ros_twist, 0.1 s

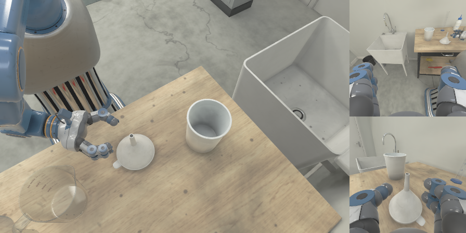R 20 -518 120, 76 -64 -10, -65 -76 0, 53, tips 0 -38 116, 15 37 117, -15 37 117. L 426 113 353, 15 -90 -41, -99 -14 -6, 115, tips 0 72 116, 15 -71 117, -15 -71 117. Camera -4 -803 695, 31 36 -88, 82 -57 5

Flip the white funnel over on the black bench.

right_twist: {linear: {x: 0.036, y: -0.024, z: -0.024}, angular: {x: 0.00, y: 0.00, z: 0.00}}
right_gripper: {position: 0.043}
right_thumb: {thumb_x: 0.000, thumb_y: 0.000, thumb_z: 0.000}
right_index: {index_x: 0.000, index_y: 0.000, index_z: 0.000}
right_middle: {middle_x: 0.000, middle_y: 0.000, middle_z: 0.000}
left_twist: {linear: {x: 0.000, y: 0.000, z: 0.000}, angular: {x: 0.00, y: 0.00, z: 0.00}}
left_gripper: {position: 0.115}
left_thumb: {thumb_x: 0.000, thumb_y: 0.000, thumb_z: 0.000}
left_index: {index_x: 0.000, index_y: 0.000, index_z: 0.000}
left_middle: {middle_x: 0.000, middle_y: 0.000, middle_z: 0.000}
